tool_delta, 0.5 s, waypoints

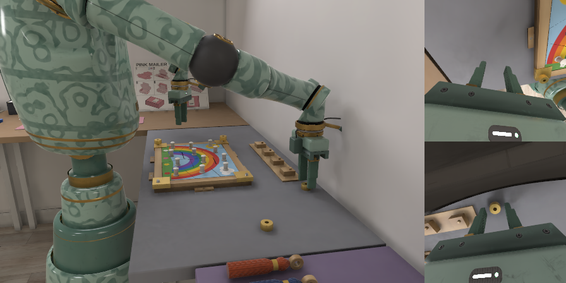R 238 330 743, 2 100 0, 16 -1 -99, 40. L -122 276 1193, 0 100 0, -33 0 -95, 41. Base. Camera 357, 0 29 96, 100 1 0

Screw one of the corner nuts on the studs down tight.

R499500511500500500460 L479632507500500408500 B500500500
